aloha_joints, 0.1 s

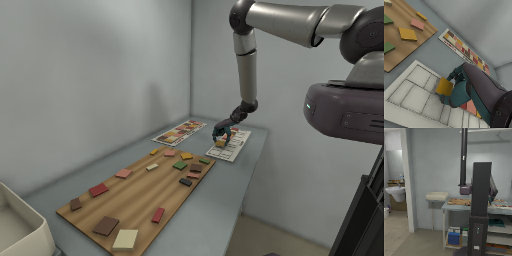R joints 21 75 -24 101 -50 -48 32, 458 -241 840, 0 0 -100, 100 -1 0, 26, tips 15 18 124, 15 74 126, 6 45 63, -10 44 56, -22 42 51. Torso joints 861. Base. Camera 211 548 1212, 44 -83 -35, -88 -48 2
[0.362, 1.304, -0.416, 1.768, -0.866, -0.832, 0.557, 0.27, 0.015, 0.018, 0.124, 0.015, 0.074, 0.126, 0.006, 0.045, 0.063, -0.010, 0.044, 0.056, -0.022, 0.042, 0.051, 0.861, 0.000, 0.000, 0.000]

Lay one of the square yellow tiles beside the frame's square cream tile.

[0.363, 1.316, -0.413, 1.762, -0.857, -0.835, 0.550, 0.11, 0.015, 0.030, 0.123, 0.016, 0.061, 0.123, 0.006, 0.044, 0.064, -0.010, 0.043, 0.056, -0.021, 0.042, 0.051, 0.861, 0.000, 0.000, 0.000]
